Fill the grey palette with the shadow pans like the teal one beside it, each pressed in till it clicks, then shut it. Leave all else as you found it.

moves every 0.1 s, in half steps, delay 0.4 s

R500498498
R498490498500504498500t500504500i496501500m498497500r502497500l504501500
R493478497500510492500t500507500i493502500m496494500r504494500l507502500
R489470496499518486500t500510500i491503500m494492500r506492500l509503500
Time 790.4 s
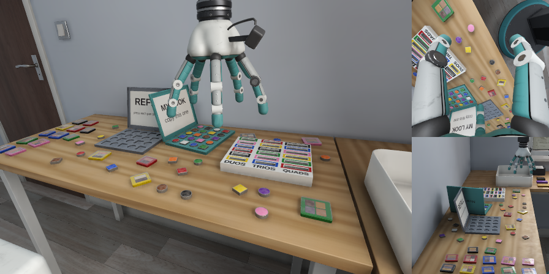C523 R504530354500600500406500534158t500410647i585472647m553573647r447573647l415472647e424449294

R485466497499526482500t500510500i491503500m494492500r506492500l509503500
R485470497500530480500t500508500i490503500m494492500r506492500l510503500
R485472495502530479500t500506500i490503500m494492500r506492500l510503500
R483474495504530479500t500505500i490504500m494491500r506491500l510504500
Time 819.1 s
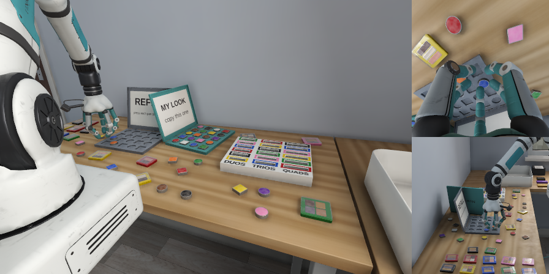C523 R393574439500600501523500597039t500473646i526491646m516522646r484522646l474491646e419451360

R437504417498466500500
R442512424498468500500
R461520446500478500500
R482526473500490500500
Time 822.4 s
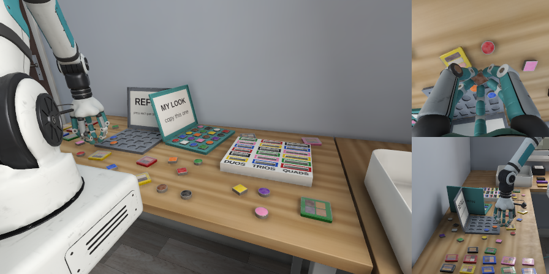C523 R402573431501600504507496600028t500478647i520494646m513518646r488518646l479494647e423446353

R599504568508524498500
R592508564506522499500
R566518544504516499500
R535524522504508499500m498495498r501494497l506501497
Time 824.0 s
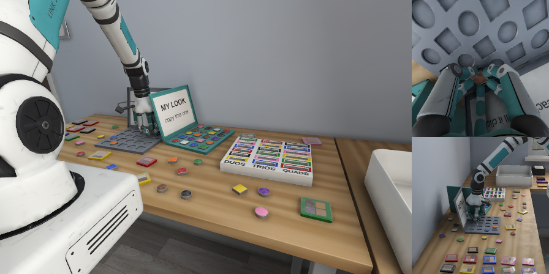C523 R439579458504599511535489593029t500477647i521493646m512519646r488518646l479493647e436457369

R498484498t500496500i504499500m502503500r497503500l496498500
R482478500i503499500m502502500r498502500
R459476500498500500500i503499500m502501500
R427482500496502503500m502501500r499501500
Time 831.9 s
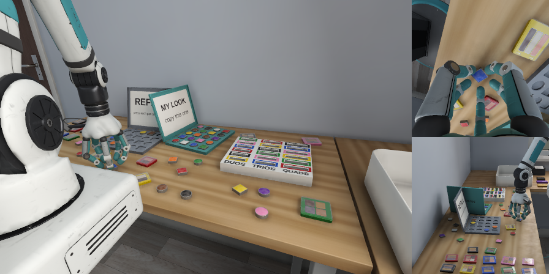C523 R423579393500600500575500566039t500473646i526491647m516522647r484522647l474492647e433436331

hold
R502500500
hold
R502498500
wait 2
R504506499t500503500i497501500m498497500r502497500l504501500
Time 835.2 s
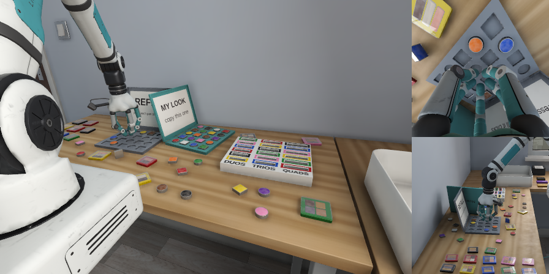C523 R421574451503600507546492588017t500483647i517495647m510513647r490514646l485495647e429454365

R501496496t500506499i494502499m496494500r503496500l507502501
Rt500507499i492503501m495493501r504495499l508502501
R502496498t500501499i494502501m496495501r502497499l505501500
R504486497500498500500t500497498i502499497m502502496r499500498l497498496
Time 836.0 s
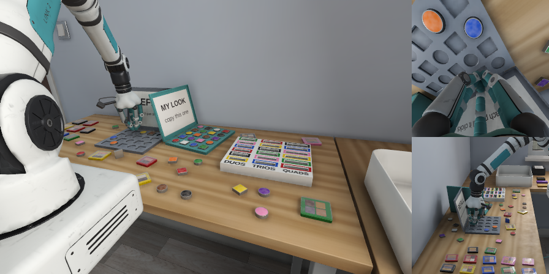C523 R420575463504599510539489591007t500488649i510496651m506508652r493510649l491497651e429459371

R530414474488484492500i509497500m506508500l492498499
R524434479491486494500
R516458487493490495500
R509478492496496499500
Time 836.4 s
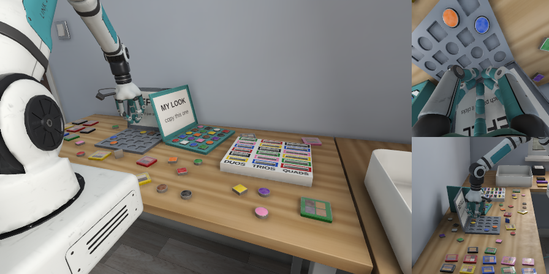C523 R424562460507600505532493595025t500478646i519494646m511516646r488516646l480494647e430454365

hold
R502498498
hold
hold
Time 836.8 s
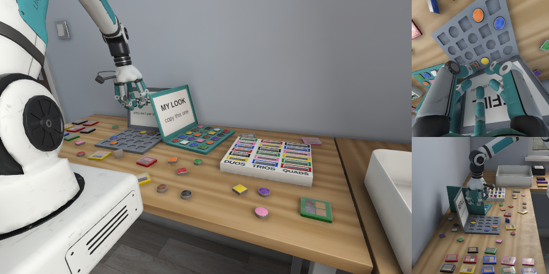C523 R428550457511599500523498597038t500473647i526491646m516522646r484522646l474492646e431451362

R497490493500496498500
R491480487501494496500
R487476484503492493500
R485480485503492493500
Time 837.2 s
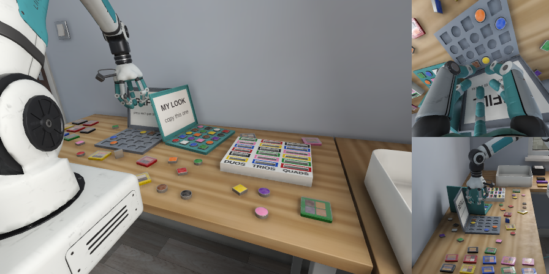C523 R428550457510599499523498597039t500473647i526491646m516522646r484522647l474492646e431451362

R490488490501494496500
hold
R502498498
hold
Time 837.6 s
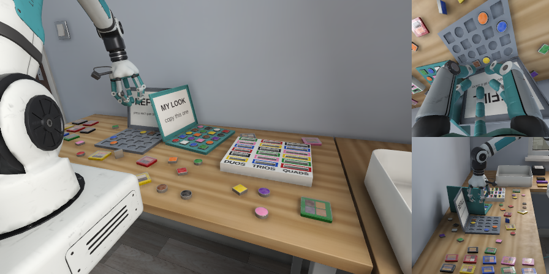C523 R425546454514599501518496598039t500473647i527491646m516522646r484522647l474492646e430449358

hold
hold
hold
R501498496
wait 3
R499504486500498500500
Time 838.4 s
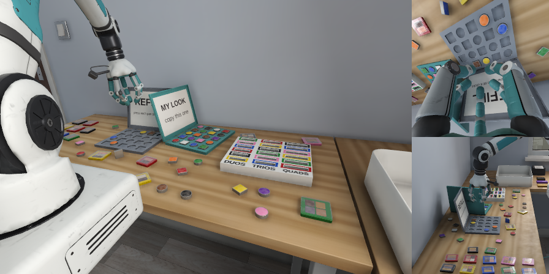C523 R425546454515599501517496598039t500473647i527491646m516522646r484522647l474492646e429448358

R500512467500496502500
R499526441499492506500
R497536421498490509500
R496544407498488509500
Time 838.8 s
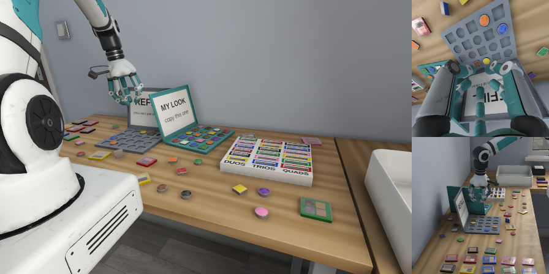C523 R425546453515599501516496599039t500473647i527491646m516522646r484522647l474492646e429448357

R497548401498488509500
R497548399498488511500
R497548401498488511500
R496550407498488509500
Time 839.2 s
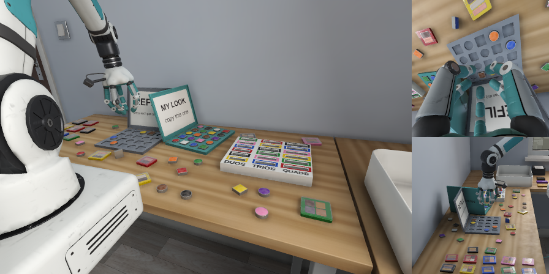C523 R424554438510599501509498600039t500473647i527491646m516522646r484522647l474492646e431442348

R496548417498490509500
R497540445499494506500
R501530471498496502500
R502516487
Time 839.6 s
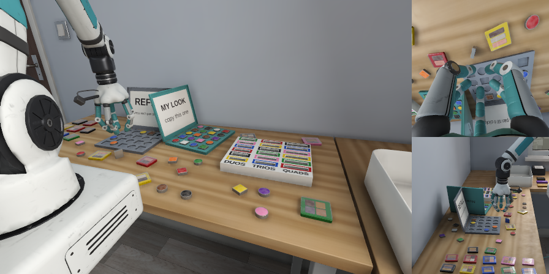C523 R423565417503600501501499600039t500473647i527491646m516522646r484522647l474492646e432438338

R501504496
hold
hold
R502510500
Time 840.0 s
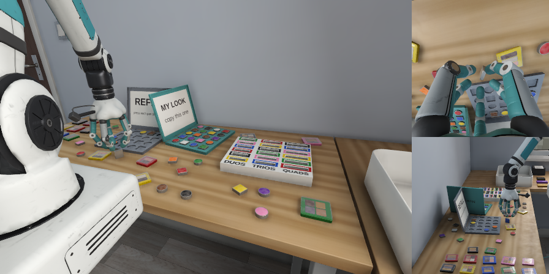C523 R422572409501600500497500600039t500473647i527491646m516522646r484522647l474492646e432438337

R502522500
R502530498
R503528495
R506516491
R508504488
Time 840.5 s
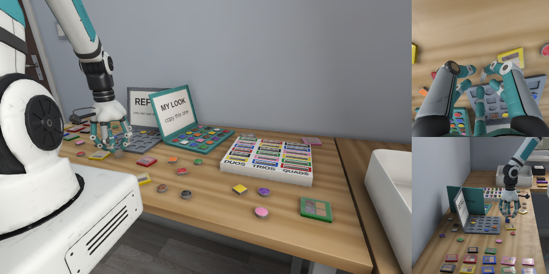C523 R422575409501600500497500600039t500473647i527491646m516522646r484522647l474492646e432438339

R509498486
R509498486
R510498488
R510496488
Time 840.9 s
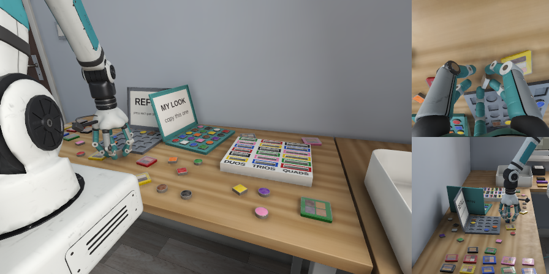C523 R423579408500600500497500600039t500473647i527491646m516522646r484522647l474492646e432439341

R508492490
R505488493
hold
hold
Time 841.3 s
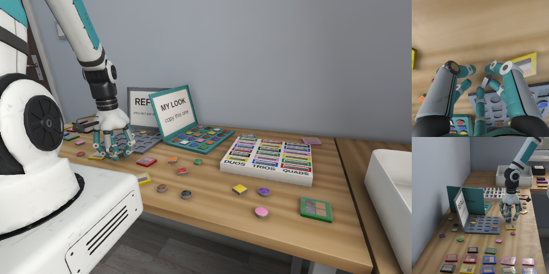C523 R425579405500600500497500600039t500473647i527491646m516522646r484522647l474492646e433439340

hold
hold
R500498500500514502500
R498498502500530502500
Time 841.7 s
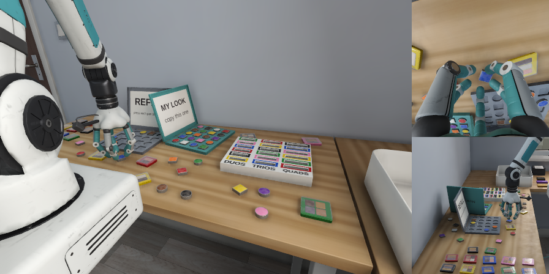C523 R426577405501600500497500600039t500473647i527491646m516522646r484522647l474492646e433438338

R499498504500536500500
R501498504500536500500
R501498504500538500500
R501498504502538500500
R499498504502538500500
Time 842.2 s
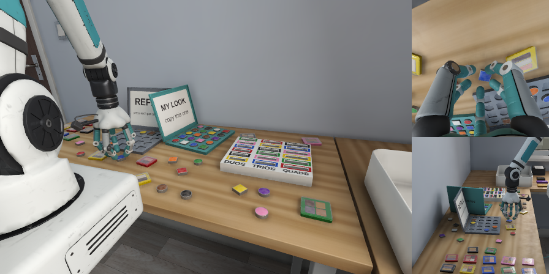C523 R425577406500600500514500599039t500473647i527491646m516522646r484522647l474492646e433438339

R498498502500538500500
R498498502500538500500
R499500504500536500500
R499500504500536502500
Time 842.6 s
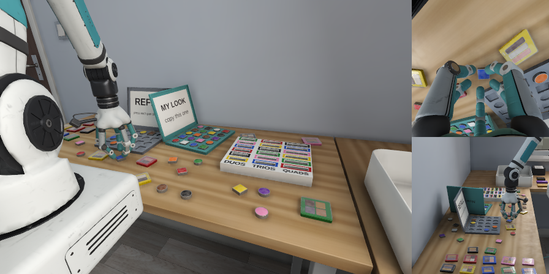C523 R425577407500600500541500591039t500473647i527491646m516522646r484522647l474492646e433438339

R499502504500536502500
R501506504500532500500
R500510502500526500500
R500506500500516500500
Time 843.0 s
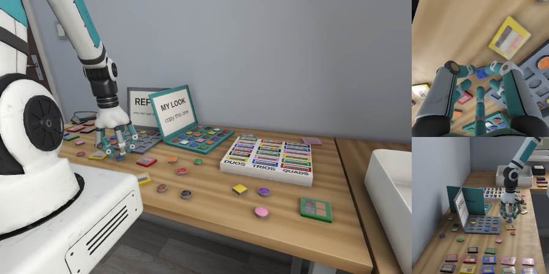C523 R425577408500600500565500576039t500473647i527491646m516522646r484522647l474492646e433439340

hold
R502498498
hold
R502500498t500502500i499500500m499499500r501499500l501500500
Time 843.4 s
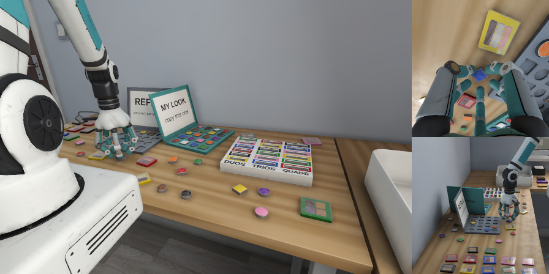C523 R425579409500600500578500562039t500473647i527491646m516522646r484522647l474492646e432440342

R502508498t500505500i496501500m497496500r503496500l504501500
R504516497502502500500t500505500
R504518497t500505500i496502500m497496500r503496500l504501500
R502518498500502500500t500505500i496502500m497496500r503496500l504501500
Rt500501500i496502500m501500500r500499500l504501500
R502510498i495501500m501500500l505501500
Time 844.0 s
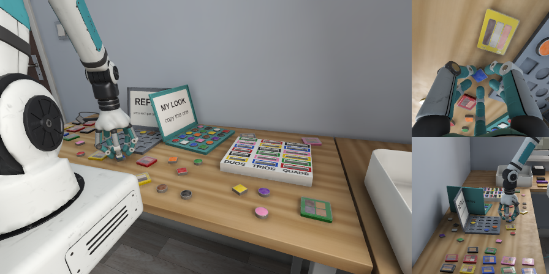C523 R425581409500600500578500562033t500476647i525492646m515520646r485520647l476492646e432440344

R502510498i498500500r499500500l499500500
Rt500505498i496501498m497494498r503495498l505501498
Rt500506498i494502497m495493497r505493497l507502497
R502508498
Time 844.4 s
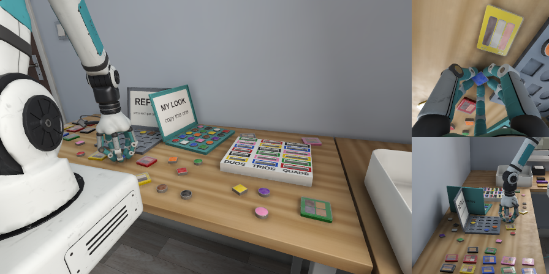C523 R425582409500600500579500561029t500478647i520494647m513519647r487519647l479493647e432441345

R502504498t500506498m497494497r504494497l506502497
R502494500
R501474506502498500500
R500454520502494500500r503493497l506501497
R495456558504484499500i495501497
R492470595506474497500
R490486616506468497500
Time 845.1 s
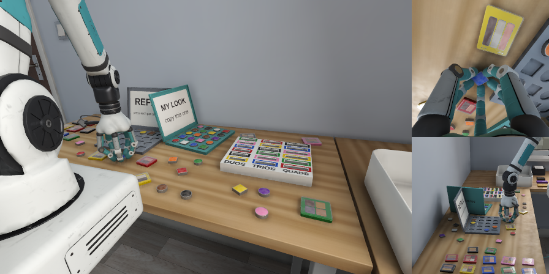C523 R425582409500600500579500561028t500479647i520494647m513518647r488518647l480494646e432440343

R489494622506468497500
R489498622507468495500
R487498623509466494500
R488502618507468495500
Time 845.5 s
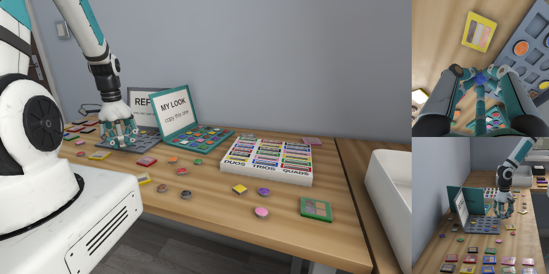C523 R424574424501600503570497572027t500478647i520494646m512518646r488518647l480493646e432443350

R490506608507470497500
R493516577506478497500
R496520542504488497500
R499514515
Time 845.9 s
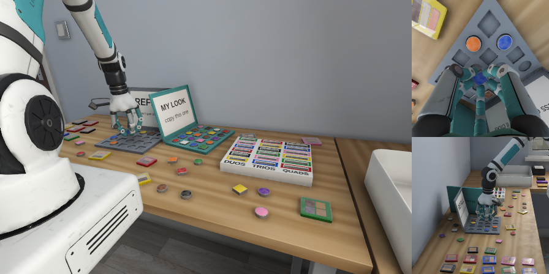C523 R421574451503600507550492586027t500478647i520494646m513518646r488518647l480493646e429454366

hold
hold
R502498498
Rt500505497i496500498m498496498r502495498l504501498
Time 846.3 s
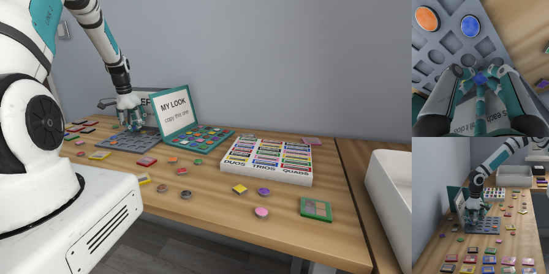C523 R419578466505599510538489592027t500478647i520494646m513518646r488518647l480493646e428462373

R504502497t500502499i499500499m499499499r501498499l502500499
R503504495t500499500i501500500m500501500r500501500l499500500
R503504495
Rt500499500i501500500m501500500r499501500l499500500
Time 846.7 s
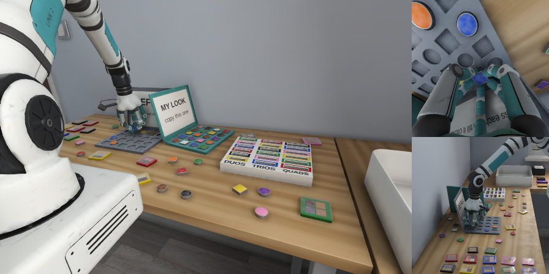C523 R420578466505599510538489592028t500478647i520494646m513518646r488518647l479493646e428462373

R502496498t500499500m501501500
R502494498t500497500i503499500m502502500r498502500l497499500
R500488498t500494500i505498500m503504500r497503500l496498500
R497482494t500496499m503503500
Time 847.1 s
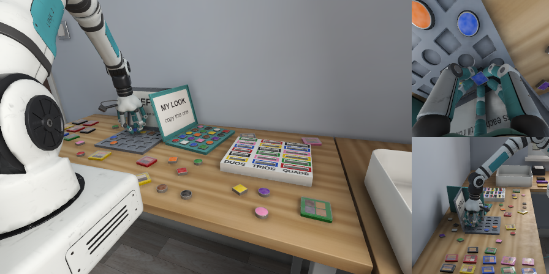C523 R420579466505599510538489592030t500477647i521493646m513520647r487520647l478493647e428462373

R488476480m501501500l498499500
R474476460498498502500
R453482436496496503500
R436492415494496501500
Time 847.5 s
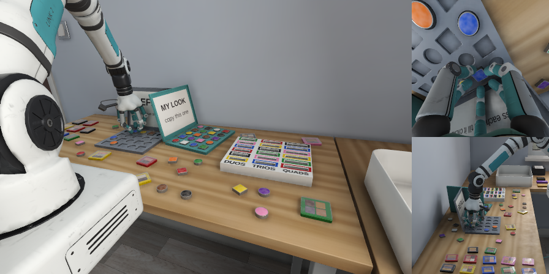C523 R420577465505599510538489592039t500472647i525492646m516523647r485522647l475492647e428461373

R428496404492496502500
R428498402493496503500
R428498402493496503500
R428500402493496503500
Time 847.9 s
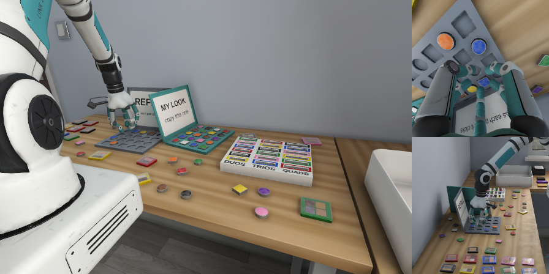C523 R410574453503600508536491593039t500472646i526492646m516522647r484523647l474491647e425454365

R433504407493496503500
R439512418494496503500
R458520443496498503500
R480526469
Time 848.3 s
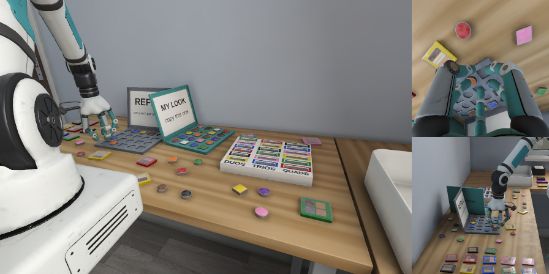C523 R394574432501600504533496594039t500472646i526492646m516522647r484523647l474491647e420448355

R494518489
R499506496498500500500
hold
hold
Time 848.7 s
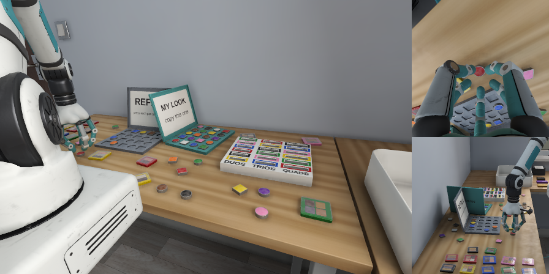C523 R385578420500600501532499595039t500472646i526492646m516522647r484523647l474491647e417446351

R502506500t500501500i499500500m499498500r501498500l502501500
R502514500t500504500i496501500m497496500r503495500l505502500
R502518500t500504500
R500516498t500504500i496501500m497496500r503495500l505502500
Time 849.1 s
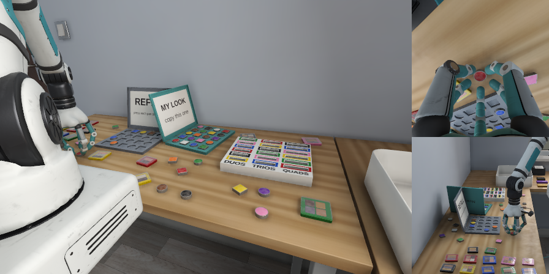C523 R385579419500600500532500595039t500472646i526492646m516522647r484523647l474491647e416447352

R502510498t500504500i496501500m497496500r503495500l505502500
Rt500504500i496501500m497496500r503496500l505502500
Rt500504500i496502500m497496500r503496500l505502500
R499508496t500501500i499500500m499499500r501499500l501501500
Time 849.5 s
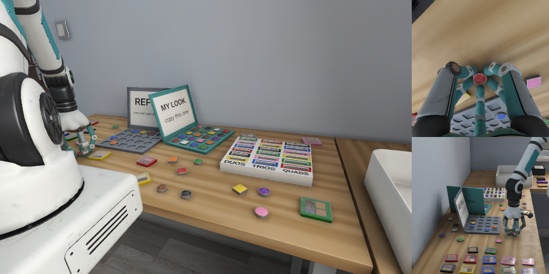C523 R385582420500600500532500595030t500476646i523492646m513519647r487518647l479493647e415448353

Rt500503498i495502497m497495497r504495497l505502497
R501508496t500504497i494502496m496494496r505494496l507502496
R501502496t500504498i494502497
R502492498r504496497
R505474503
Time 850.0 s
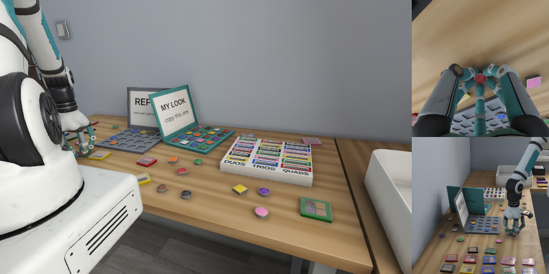C523 R385582420500600501532499595025t500478647i521493647m511517647r488515647l481494647e415448353

R511454516m497495497
R528456550504500499500
R543470583506500499500
R552486602506500497500
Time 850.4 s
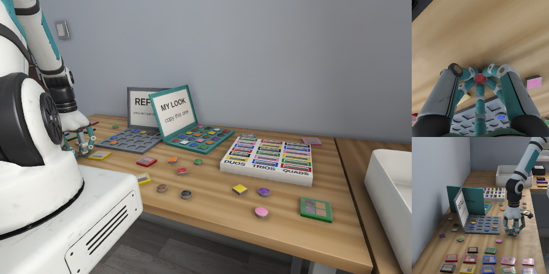C523 R385582420500600500532500595023t500479646i520493646m511516646r489515646l482494646e416447353

R556494607507500497500
R556498607507500497500
R555498605507500497500
R555502603507500497500
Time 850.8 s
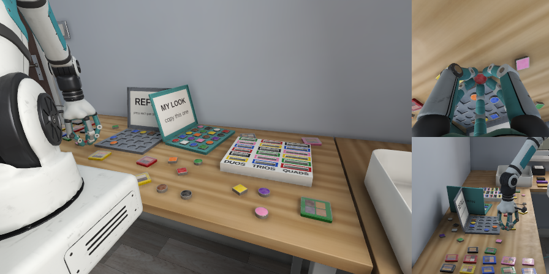C523 R391574433501600503532497595023t500479646i520493646m512516646r489515646l482494646e419449357

R551506594508500498500
R535514566508500498500
R519520535
R506514511
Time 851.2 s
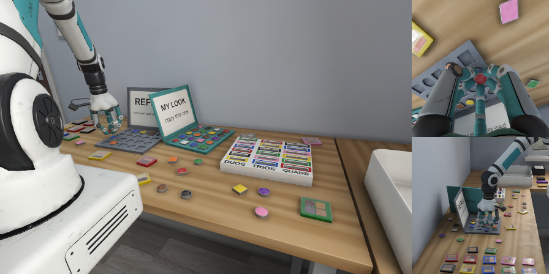C523 R403574456503600507531492595023t500479646i520493646m512516646r489515646l482494646e422459369

hold
Rr502495498
hold
R502500498i495501498m497496498r502497498l505501498
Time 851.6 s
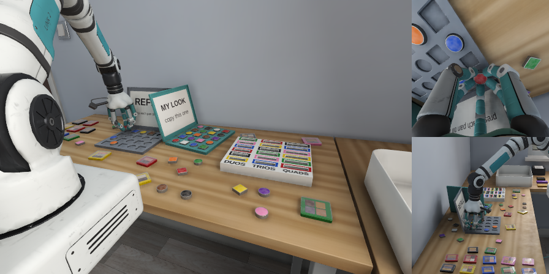C523 R410578469504599510531489594023t500479646i520493646m512516646r489515646l482494646e424465375

R502504498t500501499i499500499m499499499r501499499l502500499
R504506497t500499500i501500500m501500500r500501500l499500500
Rm501501500
Rt500499500i501500500r500501500l499500500
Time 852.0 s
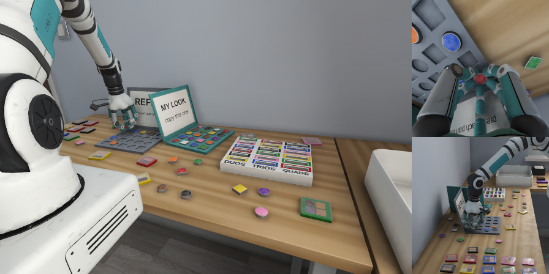C523 R410578469504599511531489594023t500479646i520493646m511516646r489515646l482494646e424465375

R502496498t500499500i501500500m501501500r499501500l499500500
R500492498t500497500i503499500m502502500r498502500l497499500
R500488498t500495500i505498500m503505500r496506500l494498500
R497484496t500496500i504499500
